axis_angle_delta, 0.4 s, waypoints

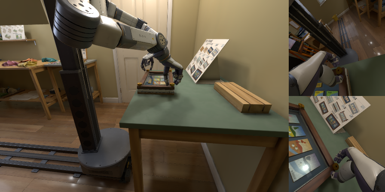R 480 -239 866, -1 0 -100, 95 31 -1, 35, tips 15 21 124, 23 71 125, 6 72 126, -10 40 63, -21 39 57. L 382 131 867, 0 1 -100, 99 11 0, 35, tips 15 -22 124, 23 -72 125, 7 -72 125, -10 -41 62, -21 -39 56. Base. Camera 302 -887 1078, 4 92 -40, 100 -6 -3

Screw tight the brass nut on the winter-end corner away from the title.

right position: 0.1 -0.3 0.1; rotation: 0.01 0.00 1.00 35.1; gripper: 3.5; thumb: 0.0 0.0 0.0; index: 0.0 0.0 0.0; middle: 0.0 0.0 0.0; ring: 0.0 0.0 0.2; little: 0.0 0.1 0.2
left position: 0.0 0.1 0.0; rotation: -0.01 -0.01 1.00 34.0; gripper: 3.5; thumb: 0.0 0.0 0.0; index: 0.1 0.0 0.0; middle: 0.0 -0.1 0.0; ring: 0.0 0.1 0.3; little: 0.0 0.0 0.3
base: 0.0 0.0 0.0
